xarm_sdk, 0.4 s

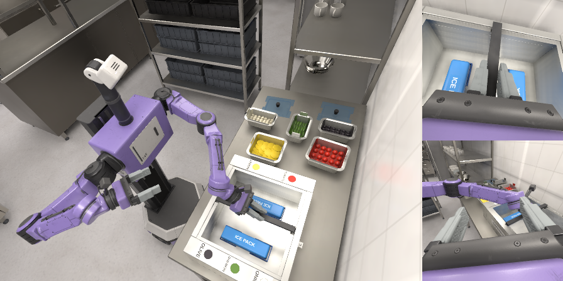R 364 -213 380, 50 85 -16, 86 -48 18, 94. L 720 -92 149, 81 0 -58, 0 -100 0, 21. Base. Camera 832 -439 1072, -39 51 -77, 88 45 -15
right.set_servo_cartesian([364.3, -213.5, 380.4, 130.7, -75.9, 109.5])
right.set_gripper_position(850)
left.set_servo_cartesian([720.1, -92.0, 149.3, -179.7, -54.2, -0.4])
left.set_gripper_position(193)
base.move(0.0, 0.0, 0.0)

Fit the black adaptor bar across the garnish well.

right.set_servo_cartesian([364.0, -213.3, 380.5, 130.6, -75.9, 109.6])
left.set_servo_cartesian([720.1, -92.1, 129.6, -179.7, -54.2, -0.4])
left.set_gripper_position(0)
base.move(0.1, 0.0, 0.0)
